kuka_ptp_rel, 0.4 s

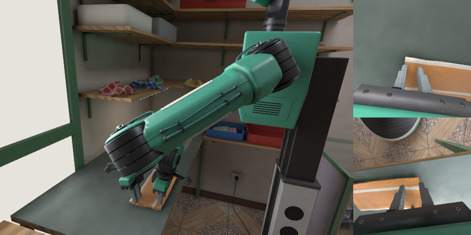R joints 42 -15 -91 72 33 -95 87, 380 212 858, 14 -14 -98, -2 99 -15, 31. L joints 56 39 -95 88 74 -69 -126, 491 211 827, -21 -5 -98, 4 -100 4, 23. Torso joints 824. Base. Camera 145 830 1387, 28 -92 -28, -95 -31 5

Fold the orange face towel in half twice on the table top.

R: PTP_REL {A1 3.83, A2 -0.87, A3 -3.58, A4 -3.62, A5 7.62, A6 3.78, A7 0.43}
R: GRIP(27.7)
L: PTP_REL {A1 -0.26, A2 2.08, A3 1.88, A4 -0.07, A5 4.29, A6 1.35, A7 -4.92}
L: GRIP(23.3)
